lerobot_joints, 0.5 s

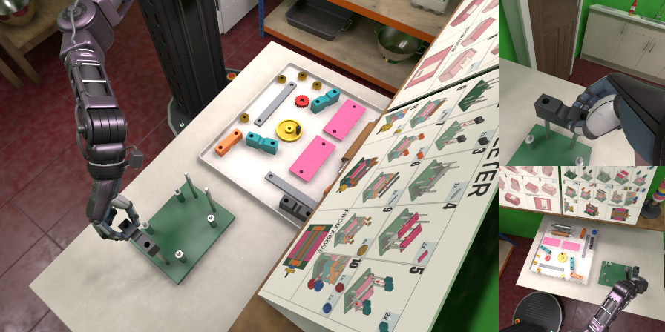R joints 64 78 -61 52 54 -53 85, 468 -705 165, 48 -2 -88, -3 -100 0, 17, tips 13 22 105, 20 52 106, 5 52 105, -9 36 47, -18 35 42. Torso joints 618. Base. Camera 806 -712 802, -32 35 -88, 79 61 -4
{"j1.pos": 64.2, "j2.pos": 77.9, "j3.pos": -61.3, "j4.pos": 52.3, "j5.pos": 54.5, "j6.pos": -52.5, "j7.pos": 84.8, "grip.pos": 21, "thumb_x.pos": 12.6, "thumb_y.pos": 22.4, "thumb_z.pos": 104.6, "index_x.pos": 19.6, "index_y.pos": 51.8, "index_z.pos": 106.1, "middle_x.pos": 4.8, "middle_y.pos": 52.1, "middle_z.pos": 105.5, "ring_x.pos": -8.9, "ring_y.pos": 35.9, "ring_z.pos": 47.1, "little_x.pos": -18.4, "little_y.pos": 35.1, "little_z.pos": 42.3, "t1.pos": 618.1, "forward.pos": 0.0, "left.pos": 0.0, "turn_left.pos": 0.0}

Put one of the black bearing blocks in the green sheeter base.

{"j1.pos": 54.9, "j2.pos": 73.5, "j3.pos": -62.8, "j4.pos": 45.9, "j5.pos": 55.5, "j6.pos": -41.8, "j7.pos": 89.0, "grip.pos": 3, "thumb_x.pos": 15.2, "thumb_y.pos": 40.2, "thumb_z.pos": 99.1, "index_x.pos": 17.8, "index_y.pos": 40.8, "index_z.pos": 102.1, "middle_x.pos": 4.4, "middle_y.pos": 44.2, "middle_z.pos": 102.4, "ring_x.pos": -9.0, "ring_y.pos": 36.1, "ring_z.pos": 47.0, "little_x.pos": -18.0, "little_y.pos": 34.7, "little_z.pos": 42.6, "t1.pos": 618.1, "forward.pos": -0.1, "left.pos": 0.0, "turn_left.pos": 0.0}
